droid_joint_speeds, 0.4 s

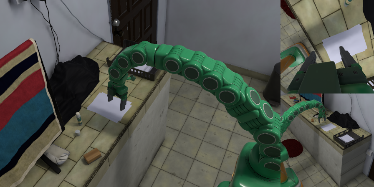R joints -6 17 2 11 6 27 -73, 816 89 116, 7 14 -99, 97 -26 3, 80. Camera 255 867 1132, 34 -62 -71, -88 -47 -1

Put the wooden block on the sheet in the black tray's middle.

[-0.19, -0.01, -0.05, 0.02, 0.17, -0.06, 0.37, 0.14]
